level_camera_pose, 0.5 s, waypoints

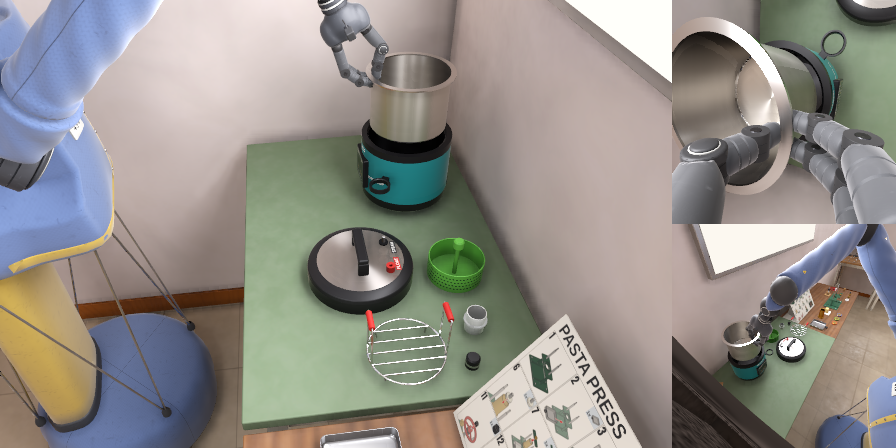R 65 563 1177, 43 90 6, -89 44 -12, 0, tips 0 -12 176, 15 9 177, -15 10 178. Base. Camera 916, -2 66 75, 100 3 0
R516641544543590506411544488000t500500500i500500500m500500500 B500500500

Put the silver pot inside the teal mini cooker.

R516661545545589506412545487000t500532481i500477488m500474486
